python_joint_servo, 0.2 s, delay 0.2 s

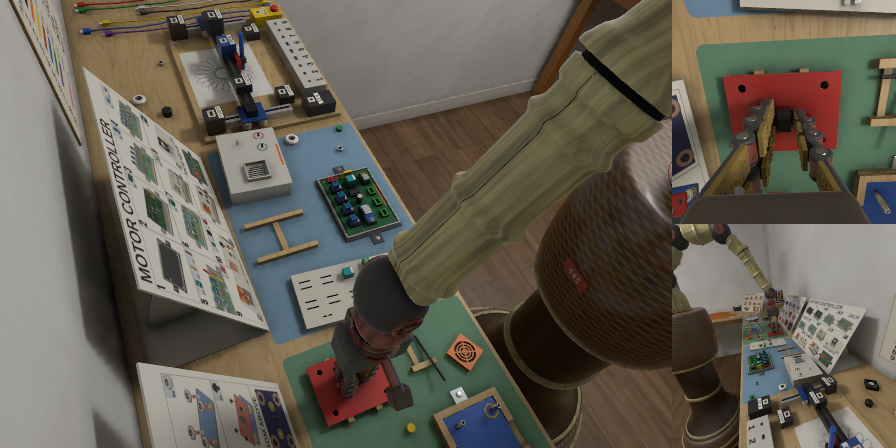R joints -6 36 37 78 0 28 89, 628 65 40, 1 0 -100, -99 -12 -1, 20. Torso joints 378. Base. Camera 788 252 755, -24 -54 -81, -96 27 10
arm.servo_j([-0.105, 0.630, 0.649, 1.362, 0.008, 0.488, 1.546])
arm.gripper.move(0.020)
torso.move(0.378)
base.move(0.000, 0.000, 0.000)

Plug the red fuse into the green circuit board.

arm.servo_j([-0.105, 0.618, 0.647, 1.368, 0.008, 0.495, 1.547])
